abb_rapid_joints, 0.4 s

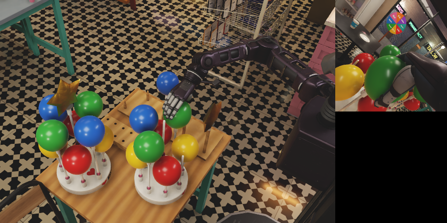R joints 89 32 -86 95 122 -41 -44, 489 72 345, 6 37 -92, -2 93 37, 81, tips 13 -13 101, 18 96 101, 3 94 104, -10 88 102, -24 87 86. Torso joints 695. Base. Camera 110 759 1204, 35 -58 -74, -83 -56 4
MoveAbsJ [88.8,32.0,-86.4,94.8,122.1,-41.4,-43.8], vmax, fine, tool0;
g_MoveTo 80.6;
Set_thumb [13.0,-13.5,101.2];
Set_index [17.7,96.2,100.6];
Set_middle [3.4,93.7,103.8];
Set_ring [-10.5,87.7,102.4];
Set_little [-23.8,86.7,86.3];
Set_torso [694.5];
Set_base [0.0,0.0,0.0];

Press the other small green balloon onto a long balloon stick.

MoveAbsJ [86.0,32.2,-86.6,94.9,121.0,-40.3,-45.4], vmax, fine, tool0;
Set_thumb [11.0,-6.2,102.6];
Set_index [16.8,85.4,104.3];
Set_middle [4.5,86.7,104.9];
Set_ring [-9.9,84.3,103.2];
Set_base [0.1,-0.1,0.0];
